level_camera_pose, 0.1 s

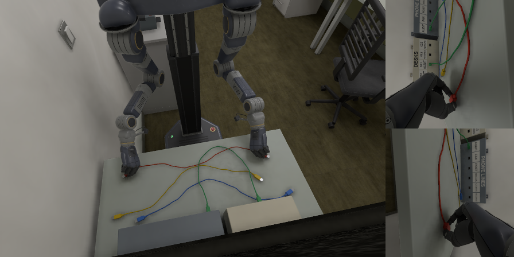R -347 799 274, -50 75 -43, 65 0 -76, 2, tips 15 35 124, 16 59 126, 7 44 69, -10 40 61, -21 40 55. L 286 799 350, 58 75 -32, 48 0 88, 3, tips 15 -33 124, 16 -59 125, 7 -43 69, -10 -41 61, -21 -39 55. Base. Camera 812, -5 84 53, 100 6 0
R413700319450575457565500424002t500500500i500500500m500500500r500500500l500500500 L571700337558575468548500588003t500500500i500500500m500500500r500500500l500500500 B500500500

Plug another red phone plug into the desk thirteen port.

R413700319450575457565500424000t502517494i503482493m500500497r500500498l500500498 L571700337558575468548500588000t500492498i501508498m500500499r500500498l500500499
